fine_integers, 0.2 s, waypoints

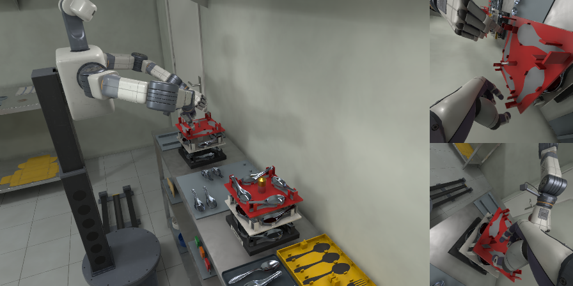R 457 -156 227, 32 1 -95, 1 100 2, 19, tips 15 23 124, 15 71 125, 6 44 74, -10 40 65, -21 39 59. L 597 -1 230, 69 4 -72, -4 100 1, 19, tips 15 -23 124, 15 -70 126, 6 -43 73, -10 -40 66, -21 -39 59. Base. Camera 8 -1467 847, 35 81 -46, 90 -42 -5
45731,-15615,22698,134,28198,221,1928,1522,2299,12447,1487,7092,12503,648,4362,7417,-960,4022,6538,-2148,3911,5930,59699,-137,22961,-371,23802,349,1878,1488,-2292,12447,1502,-7031,12589,631,-4309,7343,-1000,-4034,6570,-2126,-3877,5904,0,0,0

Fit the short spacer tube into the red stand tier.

46740,-16891,23581,2330,28456,-126,1878,1511,2284,12447,1471,7049,12496,651,4387,7458,-958,4006,6585,-2129,3923,5950,58867,2313,25033,-1926,24379,942,1843,1498,-2252,12450,1488,-6984,12585,592,-4360,7295,-1003,-4038,6569,-2092,-3881,5920,0,-3,1
